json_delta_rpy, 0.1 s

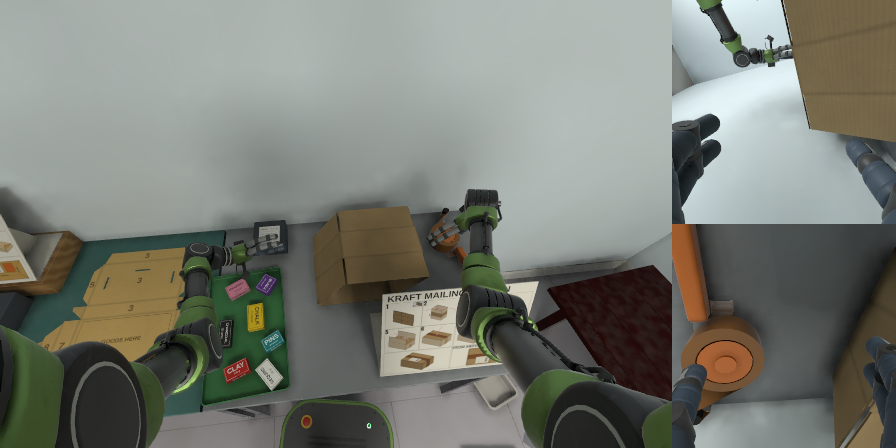R 684 -342 148, 6 31 -95, -47 85 24, 126, tips 0 -75 146, 12 74 146, -12 74 146. L 593 227 180, 30 -95 7, 34 3 -94, 104, tips 0 61 146, 12 -60 147, -12 -60 147. Base. Camera 106 16 977, 59 3 -81, 6 -100 1

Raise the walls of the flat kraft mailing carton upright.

{"right": {"position": {"x": 0.3, "y": -1.0, "z": -0.6}}, "left": {"position": {"x": 0.3, "y": -1.0, "z": 0.0}}, "base": {"forward": -0.2, "left": 1.3, "turn_left": -0.1}}
